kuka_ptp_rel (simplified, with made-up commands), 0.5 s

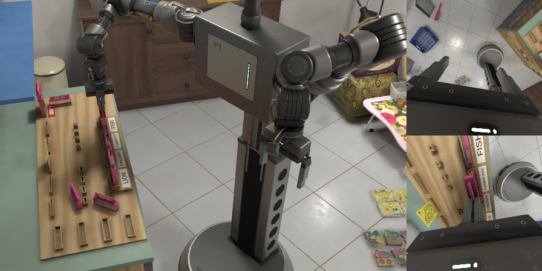R joints 79 87 -105 115 -67 -11 55, 307 -542 214, 0 0 -100, -87 48 0, 3. L joints -14 138 21 114 -67 42 138, 409 433 572, 0 0 -100, 0 -100 0, 110. Torso joints 924. Base. Camera 1228 952 1439, -56 -55 -62, -71 70 2

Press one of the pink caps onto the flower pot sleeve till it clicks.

R: PTP_REL {A1 -4.39, A2 -2.36, A3 -2.33, A4 -2.85, A5 6.28, A6 -2.32, A7 -1.45}
R: GRIP(0.2)
L: PTP_REL {A1 0.12, A2 -0.09, A3 -0.06, A4 0.08, A5 -0.04, A6 -0.03, A7 -0.04}
